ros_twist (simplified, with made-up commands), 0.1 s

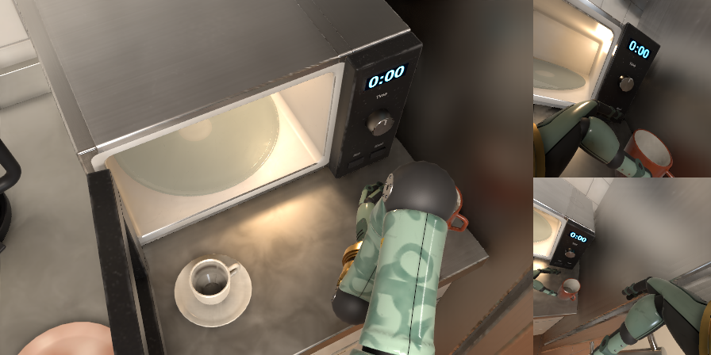R 341 29 339, 0 0 -100, 100 0 0, 81, tips 13 -10 103, 18 89 104, 3 90 105. L 440 193 64, 70 -63 -34, -67 -75 0, 81, tips 13 9 104, 18 -86 105, 3 -88 105. Camera -44 255 823, 52 17 -84, 32 -95 0

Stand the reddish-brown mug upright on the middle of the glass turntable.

right_twist: {linear: {x: 0.000, y: 0.000, z: 0.000}, angular: {x: 0.00, y: 0.00, z: 0.00}}
right_gripper: {position: 0.081}
right_thumb: {thumb_x: 0.000, thumb_y: 0.000, thumb_z: 0.000}
right_index: {index_x: 0.000, index_y: 0.000, index_z: 0.000}
right_middle: {middle_x: 0.000, middle_y: 0.000, middle_z: 0.000}
left_twist: {linear: {x: 0.022, y: -0.040, z: -0.001}, angular: {x: 0.01, y: -0.03, z: -0.09}}
left_gripper: {position: 0.081}
left_thumb: {thumb_x: 0.000, thumb_y: 0.000, thumb_z: 0.000}
left_index: {index_x: 0.000, index_y: 0.000, index_z: 0.000}
left_middle: {middle_x: 0.000, middle_y: 0.000, middle_z: 0.000}
